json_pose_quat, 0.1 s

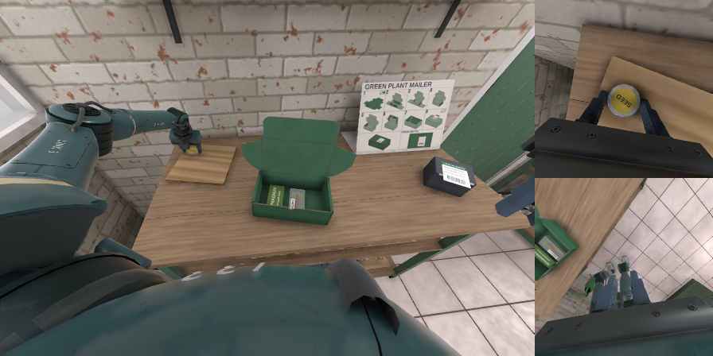R 358 -241 327, 0 0 -100, -17 -99 0, 24. L 570 593 35, 28 27 -92, 44 -89 -13, 57. Base. Head 23 47. Camera 103 31 535, 63 26 -73, 38 -92 0
{"right": {"position": [0.358, -0.241, 0.327], "rotation": [0.001, 0.996, -0.085, -0.001], "gripper": 0.024}, "left": {"position": [0.570, 0.593, 0.035], "rotation": [0.103, -0.957, -0.210, -0.171], "gripper": 0.057}, "base": [0.000, 0.000, 0.000], "head": [0.393, 0.816]}

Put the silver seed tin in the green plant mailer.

{"left": {"rotation": [0.103, -0.957, -0.209, -0.171], "gripper": 0.054}}
